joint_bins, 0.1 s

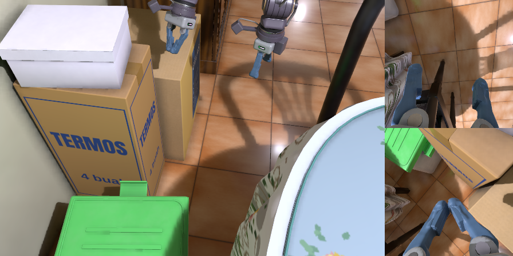R joints 83 -10 6 104 31 43 -120, 308 -229 609, 46 -21 -86, -56 -82 -10, 0. L joints 73 -9 40 71 37 4 64, 308 16 584, 3 -7 -100, -92 38 -5, 72. Torso joints 408. Camera 1021 -39 1144, -63 -12 -77, -18 98 -1

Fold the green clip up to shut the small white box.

133 129 135 123 141 122 127 0 128 128 128 127 128 128 128 255 129
